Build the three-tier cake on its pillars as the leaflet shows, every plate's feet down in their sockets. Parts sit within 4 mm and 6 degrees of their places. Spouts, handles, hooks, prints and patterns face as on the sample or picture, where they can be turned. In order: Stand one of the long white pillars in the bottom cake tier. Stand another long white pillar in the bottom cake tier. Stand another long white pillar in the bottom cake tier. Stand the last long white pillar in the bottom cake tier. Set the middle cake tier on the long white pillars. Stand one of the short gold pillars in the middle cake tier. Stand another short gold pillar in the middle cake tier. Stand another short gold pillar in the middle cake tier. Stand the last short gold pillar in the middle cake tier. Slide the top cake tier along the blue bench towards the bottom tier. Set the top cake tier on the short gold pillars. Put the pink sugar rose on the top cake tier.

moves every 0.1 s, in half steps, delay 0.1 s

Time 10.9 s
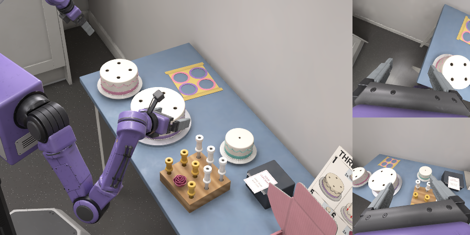C544 R504801558554550568581491442094e442850514 L417830722537588529562500422094e354731653

R501500496 B500500427
B500500426
L500500500 B500500428
B500500434
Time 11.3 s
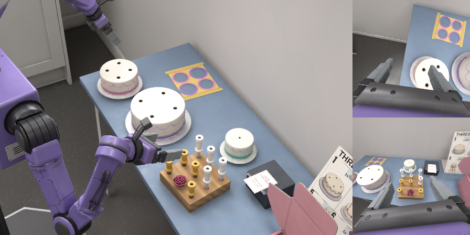C544 R499801527566550556568491427094e429850497 L447831706542588521545500411094e371731651

B500500445
R499500502 B500500459
R499498504 L498500503 B500500476
hold
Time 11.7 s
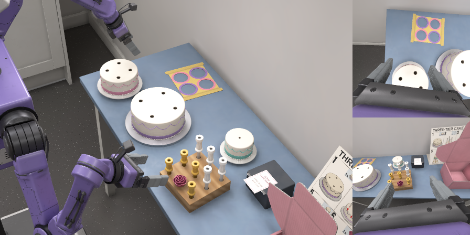C544 R491801506574550546557491418094e416850487 L466830691544588515531500405094e384731648

R501498506 L496500505
hold
hold
hold
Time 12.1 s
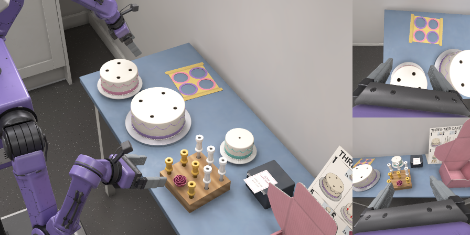C544 R491801506574550545556491418094e415850486 L466831691544588514531500405094e385731647

hold
R506504512499500502460
R513512525498500506460
R526524552494500511460
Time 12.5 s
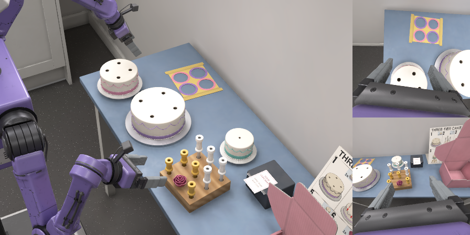C544 R491801507574550545556491418077e415850486 L466830691544588514531500405094e385731648

R539536575492500517484
R549544595490500520500
R553548603489500522500
R547542591491502518500
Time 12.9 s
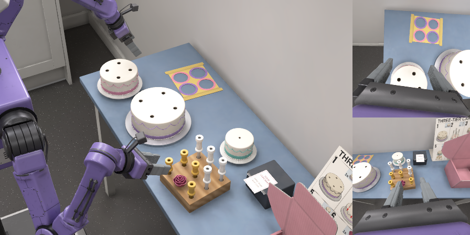C544 R498807518569558543557492418045e419848484 L466830691544588515531500405094e385731647

R536534572492502514500
R528526556494500511500
R525522544494500508500e521454456
R526520542496500509500e507390388
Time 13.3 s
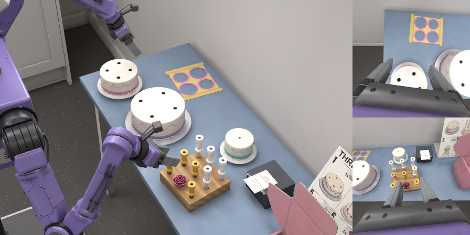C544 R504812530564566539557493418045e425844483 L466830691544588515531500405094e385731647

R530524553494500511500e509318349
R532530570494500515500e527264358
R536536585494500518500e553240407
R544542598494500521500
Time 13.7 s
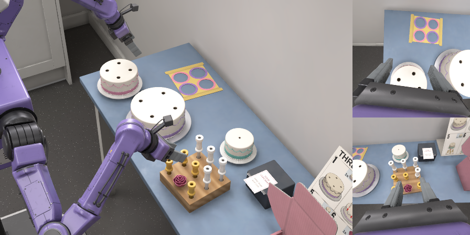C544 R509816538560571536557493418045e428822464 L466830691545588515531500405094e385731647

R550546606493500522500e597248531
R554548611492500524500e608292579
R555550617492498524500e611354612
R553552623492498524500e610404633
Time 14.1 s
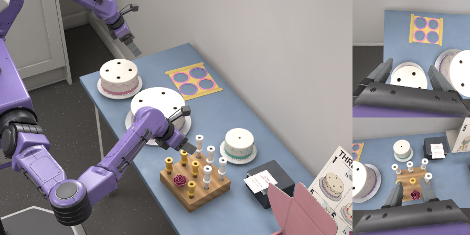C544 R517823553551580531557496418045e441781463 L466830691544588515531500405094e385731647

R553550623492498524500e599440638
R547546611491498521500e583460633
R540538593494498518500e562472620
R528528569496500512500
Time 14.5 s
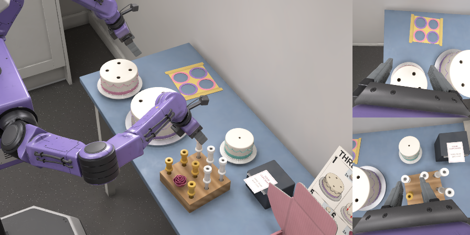C544 R525831571540588527558499418045e457768484 L466831691544588515531500405094e385731647

R519516547497500508500
R511508526
R505502514
hold
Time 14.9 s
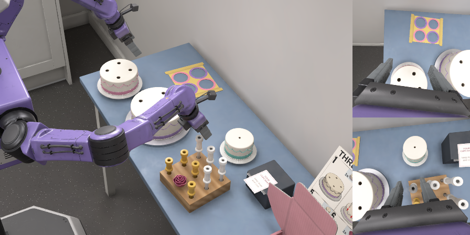C544 R529834578536590525558500418045e463766496 L466831691544588515531500405094e385731647

hold
hold
R500500500
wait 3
R501496498
R506486492501500498500
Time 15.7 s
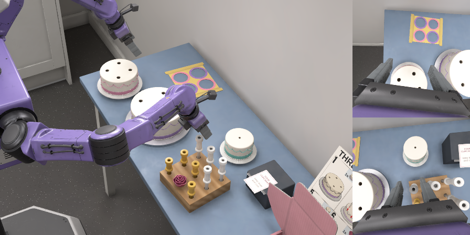C544 R529834579536590525558500418045e463766497 L466830691544588514531500405094e385731647

R514470485502502497500
R521450476503502492500
R527432468503504490500
R533414457504504488500
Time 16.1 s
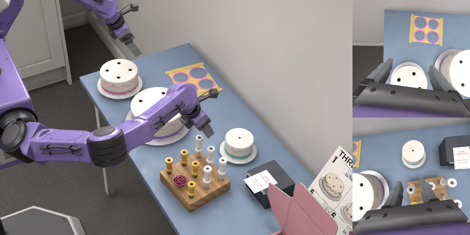C544 R531829576538589526557499418045e462765495 L466831691544588514531500405094e385731647

R537396445506504485500
R541378433508506483500
R539362419509506482500
R534348405510508480500
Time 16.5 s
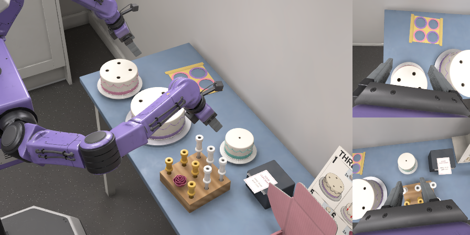C544 R537813568546584528555498416045e458764489 L466831691544588514531500405094e385731647

R526338389511508478500
R517332375513510477500e450516427
R505326361517510475500e448528426
R492326346519510474500
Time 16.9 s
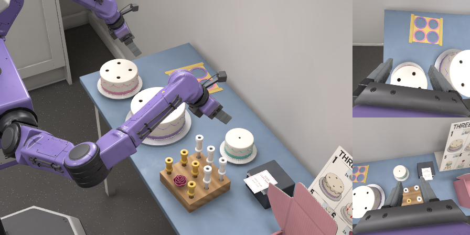C544 R541787550557576531551497414045e451763478 L466831691544588514531500405094e385731647

R477330332524508475500
R461340320525506477500
R445354311528506476500
R429372306532504474500
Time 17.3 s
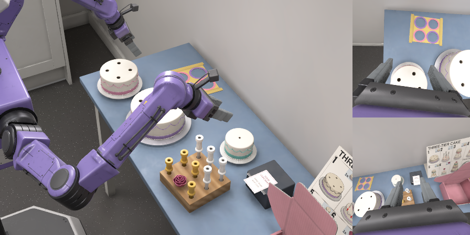C544 R537761524568563537547502412045e442771466 L466831691544588514531500405094e385731647

R416396303535500474500
R406422306539496472500
R400450314542492471500e481620488
R397478324546488469500e495628506
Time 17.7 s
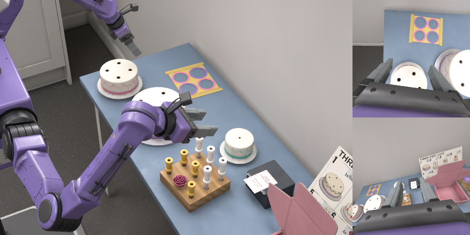C544 R524744493576544548548512413045e435785459 L466830691544588514531500405094e385731647

R400504344548482466500e513634530
R405530368551476463500e528630549
R415550393551470459500e544622571
R426564419552468451500e558610592
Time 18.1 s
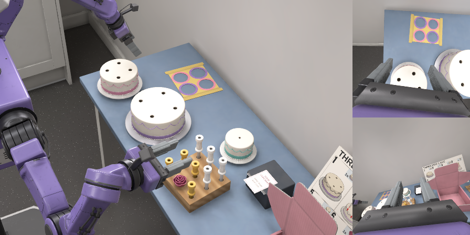C544 R508744468576515563559523423045e435806461 L466830691544588514531500405094e385731647

R442568441549472445500e574590611
R460568457543482440500e582568627
R481566463535500441500e589538635
R501564458528526446500e591508639
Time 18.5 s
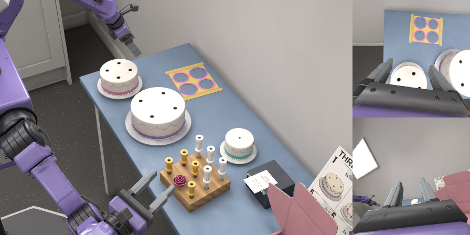C544 R499755457565475571576521438045e445822477 L466830691544588515531500405094e385731647

R517564448520550460500e587482634
R529572439515566476500e579460625
R532586434512574497500e567444611
R534602438513572512500e557434601
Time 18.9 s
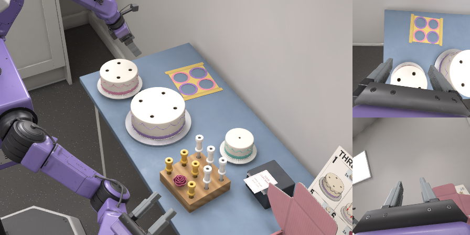C544 R501765449573452549561513422045e459822498 L466831691544588515531500405094e385731647

R533622450515566526500e548424592
R533638470517556538500e541418589
R533650500518542546500e533412585
R533656533519528552500e525404579
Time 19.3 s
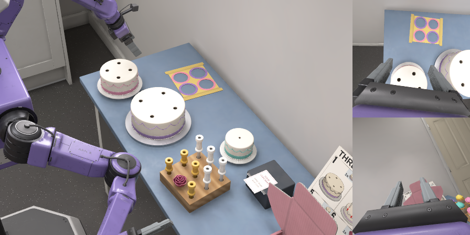C544 R506784441590460516528526407045e468811514 L466830691544588515531500405094e385731647

R533656565521512556500e517400573
R533646595521496556500e510392566
R535628622522482554500e502390557 Le499500502
R538602639524468548500e495386546
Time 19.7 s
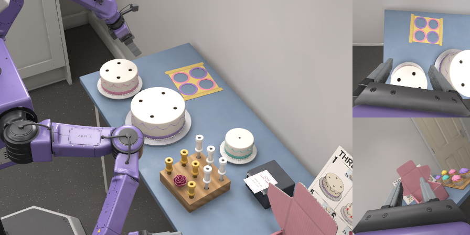C544 R511808451599486505511542410045e471795526 L466831691544588515531500405094e385731647

R542570650526458542500e488384526
R545534649526448535500e483384510
R547498641527442531500e476380492
R547466623525440524500e471386475
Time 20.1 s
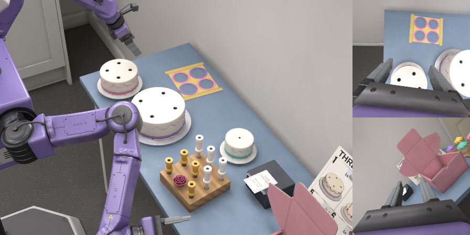C544 R518819474596505526519557420045e470777532 L466830691544588515531500405094e385731648

R543440603521440521500e466390462
R536422582517442518500e462398451
R525412559511446516500e458406446
R514410541505450514500e456416442
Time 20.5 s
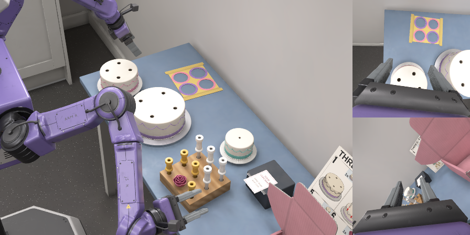C544 R525810491582510556535569437045e465759528 L466830691544588514531500405094e385731648

R503414525499456512500e453426442
R496420515494460511500e454436445
R489428504491466508500e454444448
R486436499490472507500e458452453
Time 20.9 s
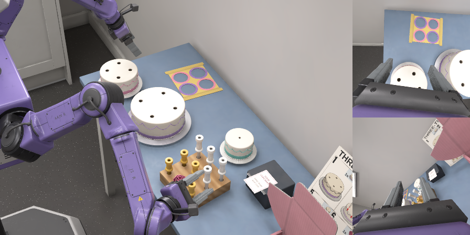C544 R526797496565515574545571446045e458746519 L466831691544588514531500405094e385731648

R483444492488476506500e460460457
R483452490488480506500e463466462
R484458488489484504500e467474467
R485466486489488504500e472478471
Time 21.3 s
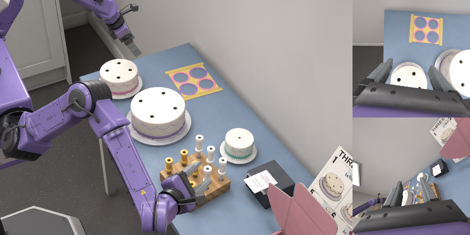C544 R523788495554522581550570448045e451739512 L466830691544588514531500405094e385731648

R487472488490490503500e477484477
R488478489493492502500e482488481
R492486491494494501500e487492488
R496492495e493496492
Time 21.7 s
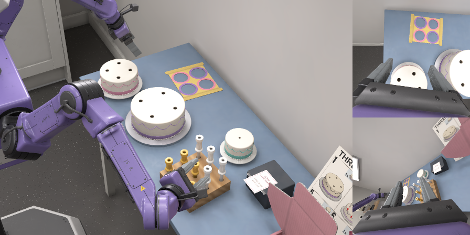C544 R521784493549526583551568448045e447736508 L466830691544588514531500405094e385731648

Re497498498
R500498500
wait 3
R504498505503500500500
R512496517510500500500
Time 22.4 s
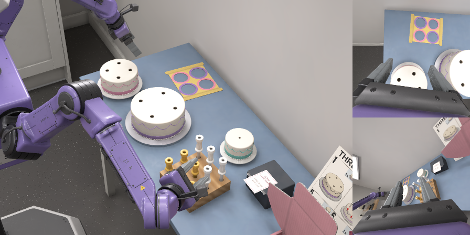C544 R521783492548527583552567448045e446736507 L466830691544588514531500405094e385731648

R523492533517502500500
R534488548527502501500e509508502
R543484563537502501500e512510501
R550478576549500502500e514514498
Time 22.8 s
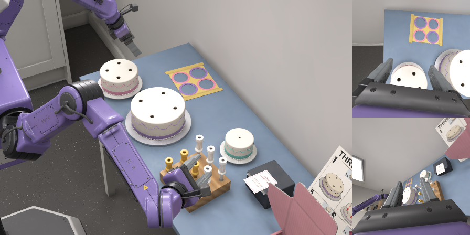C544 R524782496549521585552571453045e447736508 L466830691544588515531500405094e385731648

R558470586560500503500e519516502
R560462596571500506500e522520504
R562454600581500509500e524522505
R561448601590498513500e522524507
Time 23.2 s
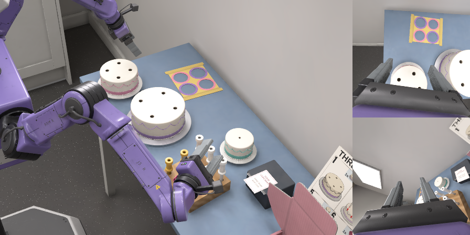C544 R533778509549496587551583476045e450739508 L466830691544588515531500405094e385731648

R560440596601496516500e525526507
R556438588611492522500e527528508
R553440575621488526500e527530508
R550448560630486531500
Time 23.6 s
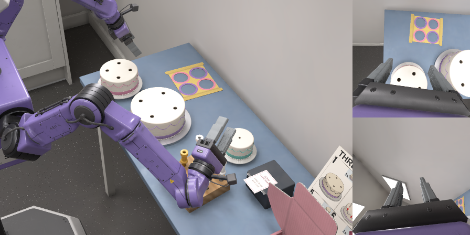C544 R542769525549456576544587522045e454743509 L466830691544588515531500405094e385731648

R547458543636482533500
R544474528643480536500e524532511
R540494517648478537500e523532510
R534518511655476537500e522530511
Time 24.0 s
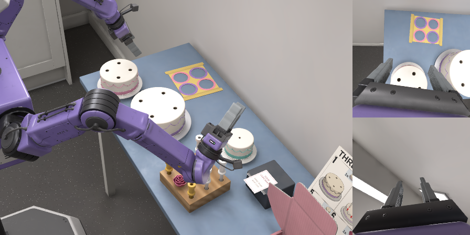C544 R550762533554424535526555579045e458748510 L466831691544588515531500405094e385731648

R528544509658476537500e520530507
R522568511661478536500e520530507
R515592516659480535500e518532503
R509610524659484535500e517534500
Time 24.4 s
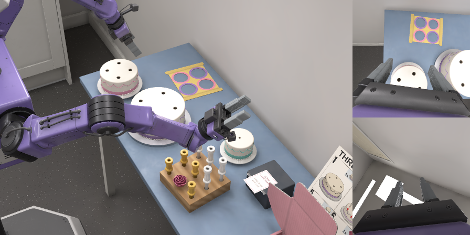C544 R556766535568431477510478597045e462753512 L466830691544588515531500405094e385731648

R503622535659490532500e516538495
R495626546657496531500e516538495
R484624561654502532500e514536491
R472616574649508532500e514538488
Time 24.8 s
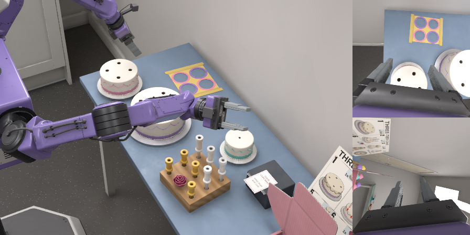C544 R557784539580482442514413547045e464759512 L466830691544588514531500405094e385731648

R460600585643514533500e512536487
R452582594636518533500e511534486
R448560599627522534500e508530483
R445540599617524534500e506528485
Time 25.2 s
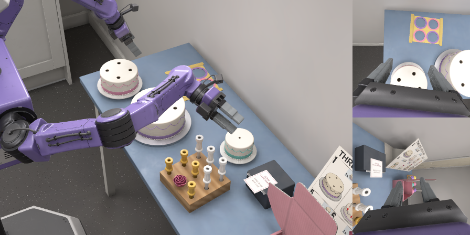C544 R552802552574542448530409470045e467764510 L466830691544588514531500405094e385731648

R443520595606524535500e505526484
R445504589596524535500e504524485
R448492581585522534500e502520487
R454482571573520530500
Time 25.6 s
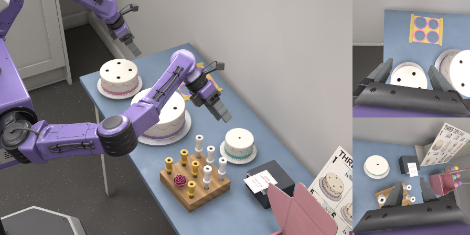C544 R543807567558578477536450421045e467769508 L466831691544588514531500405094e385731648

R461478558561516526500
R468478546549514522500
R475480533537510518500
R483484522524506511500
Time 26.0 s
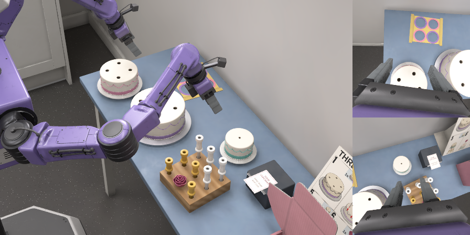C544 R536804577544590503532488406045e468771506 L466830691544588514531500405094e385731648

R492492511512504507500
R496496505
hold
hold
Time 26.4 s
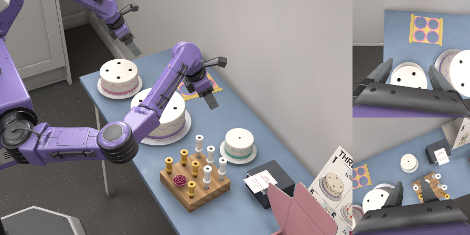C544 R534802580539591511529500404045e468772506 L466830691544588514531500405094e385731648

hold
R497512498501496498500
R492528497501490498500
R488560493501480498500
R483588492501472498500
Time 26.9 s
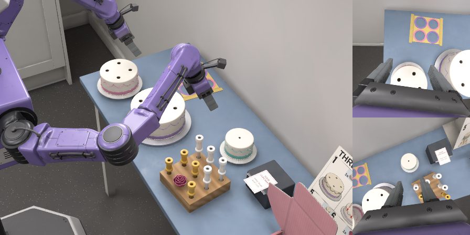C544 R534804580539591513531500405045e468773505 L466831691544588514531500405094e385731648

R478610489502464497500
R476620489502462497500
R476614489502466497500
R479600491502472497500
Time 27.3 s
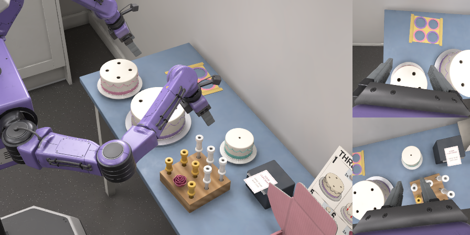C544 R530821578537590521548500413045e467781497 L466830691544588514531500405094e385731648

R486574495
R492552497501490498500
R498528499
R498514499
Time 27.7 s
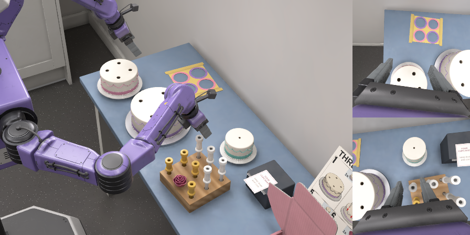C544 R528833577536590525557500418045e465786492 L466830691544588514531500405094e385731648

hold
hold
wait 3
R500512500
R500528500
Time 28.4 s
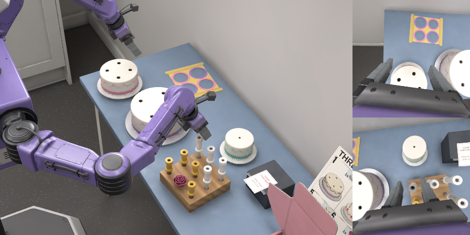C544 R528834577536590525557500418045e465787492 L466830691544588514531500405094e385731648

R500546500
R500556500
R499552502
R499542502
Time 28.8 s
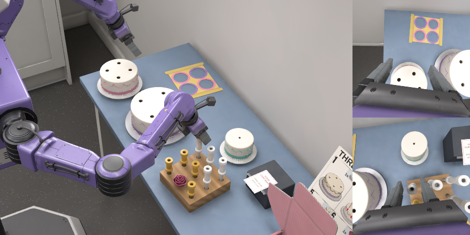C544 R528841577536590525557500418045e465789492 L466830691544588514531500405094e385731648

R499526502
hold
hold
R498502499500500500460
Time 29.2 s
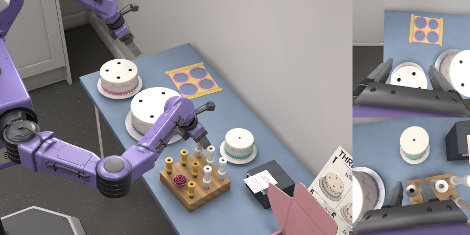C544 R528845578536590525557500418045e465790492 L466830691544588514531500405094e385731648

R498500499500500500460
R498500499500500500472
hold
R500498500
R500484500
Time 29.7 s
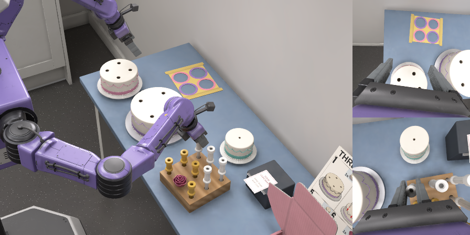C544 R528845578536590525557500418025e465791492 L466830691544588514531500405094e385731648

R500464500
R500426500
R498396506e502472504
R488378526500498500500e507464518
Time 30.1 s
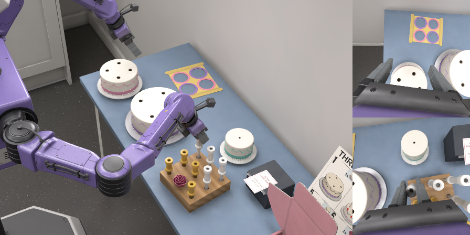C544 R528839577536590525557500418025e465789492 L466831691544588514531500405094e385731648

R475384553
R459412587500496500500
R446444615500496500500
R438468631500494500500
